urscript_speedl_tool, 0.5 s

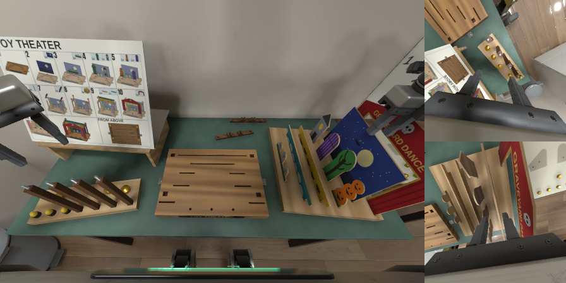R 456 315 283, 0 100 0, 100 0 -9, 32. L -330 245 175, 0 100 0, -71 0 -71, 60. Base. Head 0 52. Camera 530, 0 79 61, 100 0 0

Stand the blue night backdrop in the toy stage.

speedl(in_tool([0.001, 0.001, 0.033, 0.00, 0.00, 0.01]), a=5) # right
rq_move(181) # right
speedl(in_tool([0.000, 0.000, 0.000, 0.00, 0.00, 0.00]), a=5) # left
rq_move(117) # left
set_base([0.000, 0.000, 0.000])
set_head([0.00, 0.00])
